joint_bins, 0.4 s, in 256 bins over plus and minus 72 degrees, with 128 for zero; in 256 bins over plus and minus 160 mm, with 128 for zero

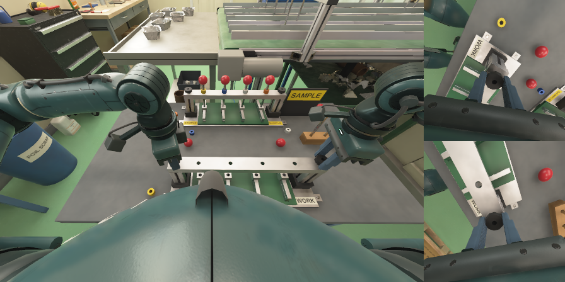R joints 83 81 -77 136 -86 95 -24, 302 -298 150, -1 0 -100, 98 -18 -1, 30. L joints 85 37 -80 132 92 -98 24, 303 102 149, 0 0 -100, 94 33 0, 30. Torso joints 358. Base. Head 0 52. Camera 105 0 479, 62 0 -78, 0 -100 0

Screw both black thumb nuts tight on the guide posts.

133 128 123 128 129 127 218 0 127 128 129 128 128 127 38 0 127 128 128 128 128 128
